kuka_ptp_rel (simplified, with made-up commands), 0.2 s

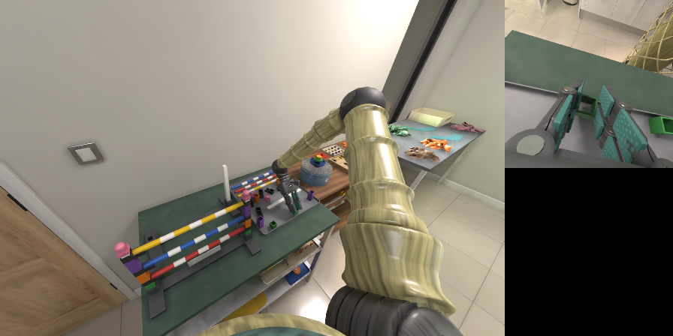R joints 124 44 6 94 -44 -80 7, 537 -551 61, -71 2 -71, 2 100 0, 26. Torso joints 678. Base. Camera 127 -47 744, 71 -41 -57, -51 -86 0

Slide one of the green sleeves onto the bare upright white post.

PTP_REL {A1 2.56, A2 0.47, A3 0.60, A4 -0.23, A5 2.96, A6 -3.01, A7 2.49}
GRIP(20.1)
SET_torso({t1 1.2})
